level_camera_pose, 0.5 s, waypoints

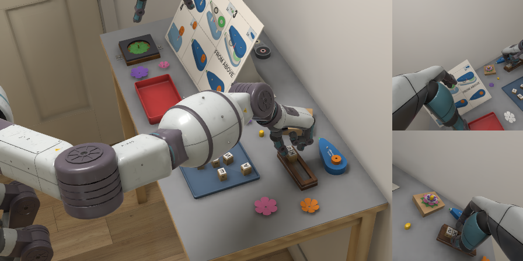R 169 1206 1165, 2 100 0, 95 -2 30, 11, tips 22 36 153, 23 81 155, 9 54 86. L -144 942 1427, 0 100 0, -93 0 -38, 119, tips 21 14 152, 30 -130 154, 6 -130 154. Camera 2117, -4 70 72, 100 6 0
R542802541502600500595498530011t500500500i500500500m500500500 L464735607500600500407500462119t500500500i500500500m500500500

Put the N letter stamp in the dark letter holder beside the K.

R526799543501600500598499482012m500500506
